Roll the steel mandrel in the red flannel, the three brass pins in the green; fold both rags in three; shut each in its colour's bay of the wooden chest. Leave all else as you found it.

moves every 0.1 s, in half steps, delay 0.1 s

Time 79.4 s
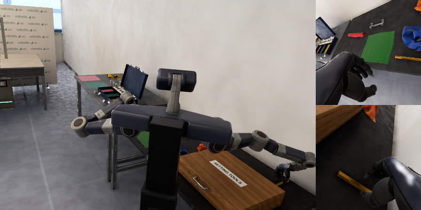C520 R705723573502600501455500589028t515525624i521568626m504568626r488569622l472571609e648652556 L478670625500600500465500406025t515473624i521434625m504433625r487433621l472431609e406656571

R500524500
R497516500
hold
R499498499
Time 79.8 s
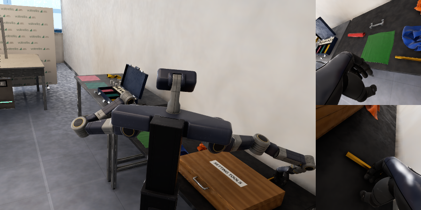C520 R705727573502600501455500589028t515525624i521568626m504568626r488569622l472571609e648654554 L478670625500600500465500406025t515473624i521434625m504433625r487433621l472431609e406656571

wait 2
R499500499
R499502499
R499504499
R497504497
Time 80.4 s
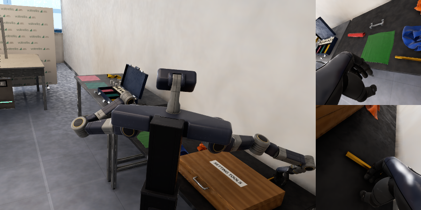C520 R705728573502600501455500589028t515525624i521568626m504568626r488569622l472571609e648655553 L478670625500600500465500406025t515473624i521434625m504433625r487433621l472431609e406656571

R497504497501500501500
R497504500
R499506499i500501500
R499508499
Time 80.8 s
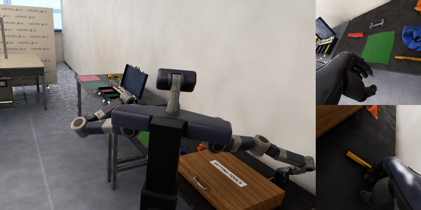C520 R705728573502600501455500589028t515525624i521567625m504568626r488569622l472571609e649656552 L478670625500600500465500406025t515473624i521434625m504433625r487433621l472431609e406656571

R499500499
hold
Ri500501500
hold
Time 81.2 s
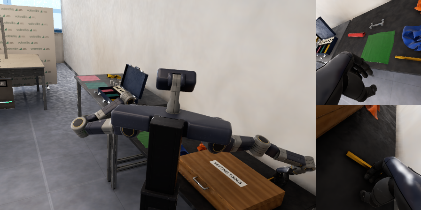C520 R705728573501600501455500589028t515525624i521568625m504568626r488569622l472571609e648655552 L478670625500600500465500406025t515473624i521434625m504433625r487433621l472431609e406656571

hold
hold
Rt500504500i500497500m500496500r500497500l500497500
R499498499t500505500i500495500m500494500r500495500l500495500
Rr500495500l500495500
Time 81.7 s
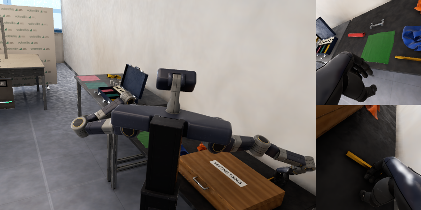C520 R705728573502600501455500589024t515527625i521566625m504565626r488567622l472569609e648655552 L478670625500600500465500406025t515473624i521434625m504433625r487433621l472431609e406656571

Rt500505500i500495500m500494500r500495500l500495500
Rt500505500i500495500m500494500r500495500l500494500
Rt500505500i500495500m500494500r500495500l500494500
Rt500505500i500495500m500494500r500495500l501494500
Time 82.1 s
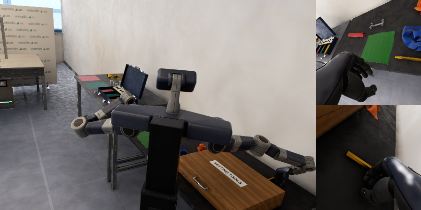C520 R705728573502600501455500589011t515533625i521560626m504558626r488561622l472562609e648655552 L478670625500600500465500406025t515473624i521434625m504433625r487433621l472431609e406656571

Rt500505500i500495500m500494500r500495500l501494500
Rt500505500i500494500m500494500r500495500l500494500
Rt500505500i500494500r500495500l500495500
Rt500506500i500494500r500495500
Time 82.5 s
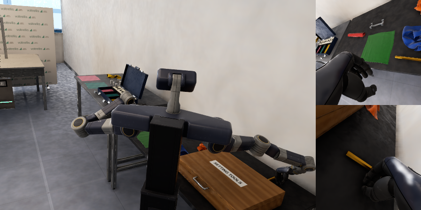C520 R705728573501600501455500589000t515538625i521554626m504551626r488555622l472555609e648655552 L478670625500600500465500406025t515473624i521434625m504433625r487433621l472431609e406656571

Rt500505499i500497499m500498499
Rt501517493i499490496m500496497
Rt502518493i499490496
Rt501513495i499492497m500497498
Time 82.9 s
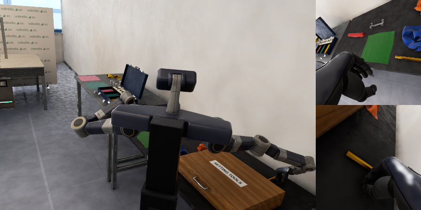C520 R705728573501600501455500589000t515544624i521552626m504549624r488551622l472553609e648655552 L478670625500600500465500406025t515473624i521434625m504433625r487433621l472431609e406656571

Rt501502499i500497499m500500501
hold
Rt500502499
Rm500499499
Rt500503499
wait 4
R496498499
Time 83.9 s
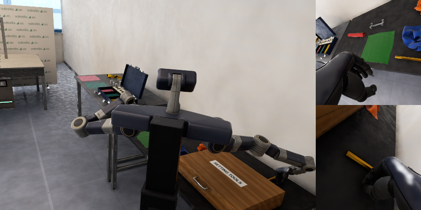C520 R705728573501600501455500589000t515542624i521552626m504549625r488551622l472553609e648655552 L478670625500600500465500406025t515473624i521434625m504433625r487433621l472431609e406656571

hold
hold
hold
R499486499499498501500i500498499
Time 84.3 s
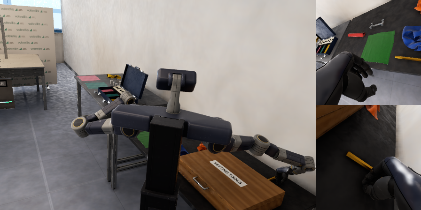C520 R705728573501600501455500589000t515542624i521552626m504549625r488551622l472553609e648655553 L478670625500600500465500406025t515473624i521434625m504433625r487433621l472431609e406656571

R497474500499496501500t500499500i500501500m500503501r500503500l500503500
R495468503499492501500t500491500i500509500m500507500r500510500l499509500
R493468507499492501500t500485500i500515501m500519502r500515500l500510500
R490478515499496501500i500513500m500514500l500512500
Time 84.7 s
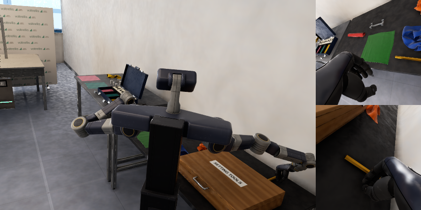C520 R704722574500600500450500587008t515535624i521559626m504557625r488560622l472560609e648653554 L478670625500600500465500406025t515473624i521434625m504433625r487433621l472431609e406656571

R484490524m500510500r500508500
R478494534l500506500
R475496540
R477496538
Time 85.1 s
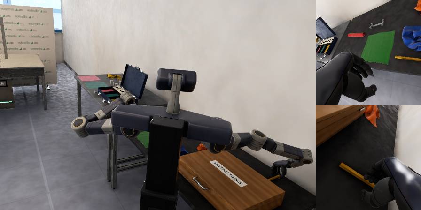C520 R700721581500600500450500587025t515527624i521566626m504567625r488567622l472569609e645651563 L478670625500600500465500406025t515473624i521434625m504433625r487433621l472431609e406656571

R482498529
R490498515
hold
hold
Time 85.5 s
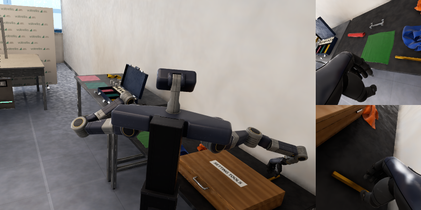C520 R698721585500600500450500587025t515527624i521566626m504567625r488567622l472569609e643651567 L478670625500600500465500406025t515473624i521434625m504433625r487433621l472431609e406656571

hold
hold
Rt500499501i499502500m500499500
Rt500491502i499512502m500492494r500495497l501499499
Rt500478502i497525501m501481478r501481485l503487495
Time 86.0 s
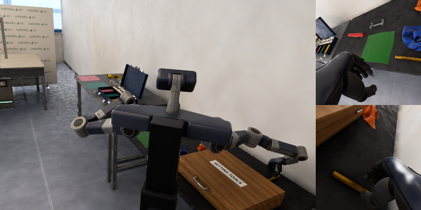C520 R698721585500600500450500587028t514524625i521570626m504565624r488567621l472569609e643651567 L478670625500600500465500406025t515473624i521434625m504433625r487433621l472431609e406656571

Rt500468499i495530499m502479462r502471464l507473480
Rt501472498i495527496m502485461r502479454l507471462
Rt501480497m501494474r501492461l505484460
Ri499508498m500500486l501496471
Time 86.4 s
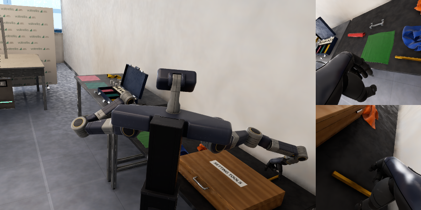C520 R698721585500600500450500587067t515491624i516603624m506543581r490539573l480538574e643651567 L478670625500600500465500406025t515473624i521434625m504433625r487433621l472431609e406656571

Rm500501493r500500496l500500488
Rr500500498l500500498
Rl500500498
hold
hold
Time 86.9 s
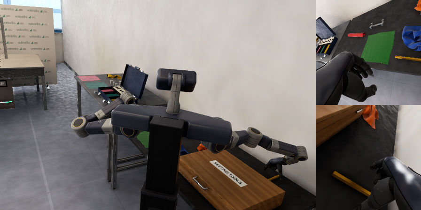C520 R698721585500600500450500587073t515487623i515606624m506544574r490540566l479539561e643651567 L478670625500600500465500406025t515473624i521434625m504433625r487433621l472431609e406656571

R499500499t500508502i500486502
Rt500512501i500483499
R499502499t500512501i500484497
Rt500510498i500488487
R499500499t500510494i501488484
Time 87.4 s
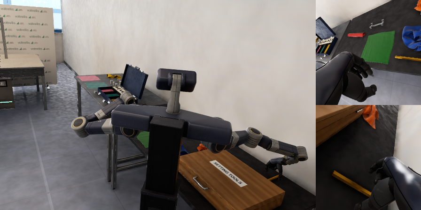C520 R698721585500600500450500587051t516500624i515587622m506544574r490540566l479539560e643651566 L478670625500600500465500406025t515473624i521434625m504433625r487433621l472431609e406656571

R499500499t500512487i501490487
R499502499t500512484i501490494
Rt501511488i501490499
R500500497t501512493i500495500
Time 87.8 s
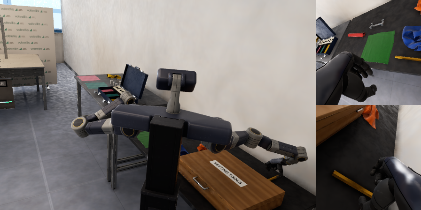C520 R698722586500600500450500587029t516514610i517573608m506544574r490540566l479539560e643652566 L478670625500600500465500406025t515473624i521434625m504433625r487433621l472431609e406656571

R500502497t501510498i500496500
Rt500504499i500498500
R497500500
R497500500t500499500
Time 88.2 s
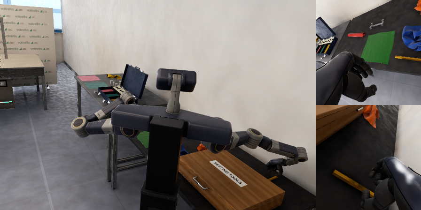C520 R698723585500600500450500587017t517524606i517568608m506544574r490540566l479539560e643652566 L478670625500600500465500406025t515473624i521434625m504433625r487433621l472431609e406656571

R497502497t500503500
Rt500500499i500498499l500501499
R499500499t500504499i501495498m500500498r500501498l500501498
R499502499t500501500i500499500m500499500r500500499l500500499
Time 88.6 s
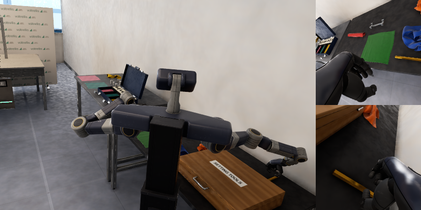C520 R698723585500600500450500587015t517525606i517567608m506544574r490540566l478539560e643652566 L478670625500600500465500406025t515473624i521434625m504433625r487433621l472431609e406656571

Rt501504499i501497499m500500499r500500499l501500499
R499500499t500500501i499503501m500500502r500500501l501500501
R499500499m500500501
R499502499t500499501
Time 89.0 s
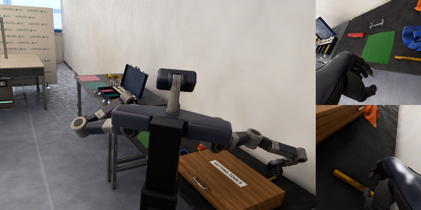C520 R698724585500600500450500587012t517528606i518565607m506543574r490540565l479539559e643653565 L478670625500600500465500406025t515473624i521434625m504433625r487433621l472431609e406656571

R499502499i500501500
hold
R499502499
hold
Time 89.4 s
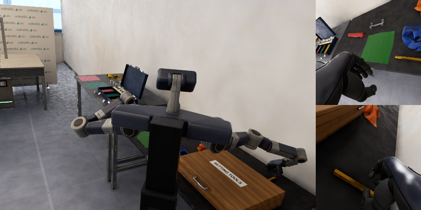C520 R698724585500600500450500587013t517527606i517567608m506543574r490540566l479539560e643653565 L478670625500600500465500406025t515473624i521434625m504433625r487433621l472431609e406656571

hold
R499500499
hold
hold
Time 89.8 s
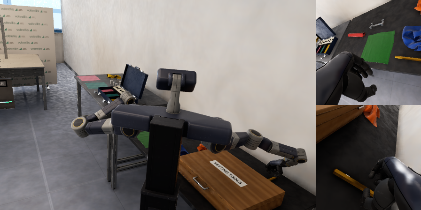C520 R698725586500600500450500587013t517527606i517567608m506543574r490540566l479539560e643653565 L478670625500600500465500406025t515473624i521434625m504433625r487433621l472431609e406656571

hold
R498506496
R498516493501498499500
R498520493
R498518496
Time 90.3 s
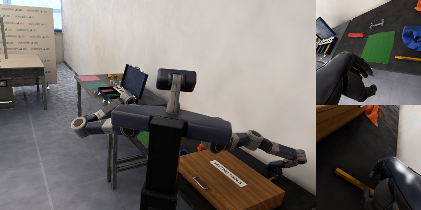C520 R698727585500600500449500586013t517527606i517567608m506543574r490540566l479539560e643655564 L478670625500600500465500406025t515473624i521434625m504433625r487433621l472431609e406656571

R499520499
R499518499
R499510499
hold
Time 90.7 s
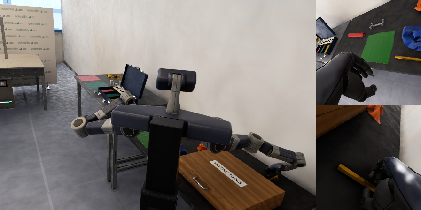C520 R698731585500600500449500586013t517527606i517567608m506543574r490540566l479539560e644657562 L478670625500600500465500406025t515473624i521434625m504433625r487433621l472431609e406656571

hold
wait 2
R499500499
hold
R499502499
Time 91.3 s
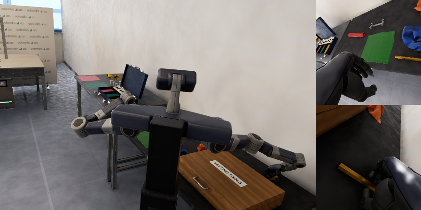C520 R698732585500600500449500586013t517527606i517567608m506543574r490540566l479539560e644658562 L478670625500600500465500406025t515473624i521434625m504433625r487433621l472431609e406656571

R499502499
hold
R497500497
R497502497
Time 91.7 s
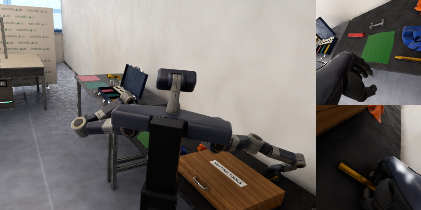C520 R698733585500600500449500586013t517527606i517567608m506543574r490540566l479539560e644658561 L478670625500600500465500406025t515473624i521434625m504433625r487433621l472431609e406656571

R499502499
hold
R500500497
hold
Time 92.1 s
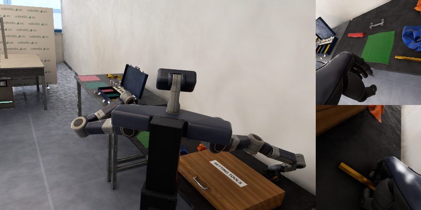C520 R698733585500600500449500586013t517527606i517567607m506543574r490540566l479539560e644658561 L478670625500600500465500406025t515473624i521434625m504433625r487433621l472431609e406656571

R499500499
Ri500500501
hold
Rt500505500i500496501
Ri500495500
hold
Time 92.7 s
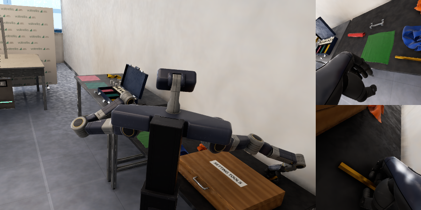C520 R698733585500600500449500586010t517529606i517565608m506543574r490540566l479539560e644658561 L478670625500600500465500406025t515473624i521434625m504433625r487433621l472431609e406656571

Ri500495500
Rt500501500i500495500
Rt500501500
Rt500501500
